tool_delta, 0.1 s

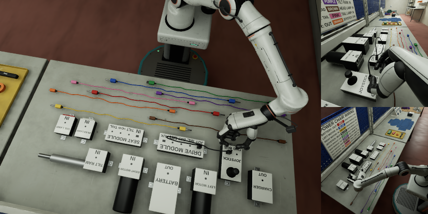R 312 847 158, -14 80 -58, -97 -1 23, 13, tips 25 42 154, 25 91 156, 9 61 104, -14 58 90, -31 56 81. Base. Camera 1790, 1 93 37, 100 -1 0

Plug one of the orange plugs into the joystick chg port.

R502509469500499499501t500500500i500500500m500500501r500500503l501500501 B500500500
